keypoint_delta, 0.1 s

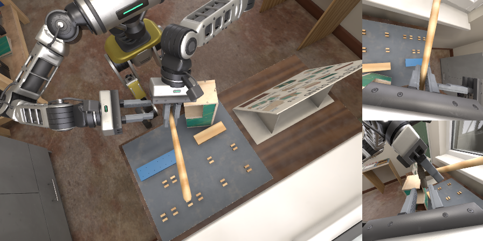R -121 471 208, 93 31 20, 21 0 -98, 29. L -59 477 173, -17 82 -55, -93 -32 -18, 13. Base. Camera 806, -6 94 34, 100 6 0

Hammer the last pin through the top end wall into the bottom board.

R508503501501500499501500499 L500500501513503502489495497 B500500500
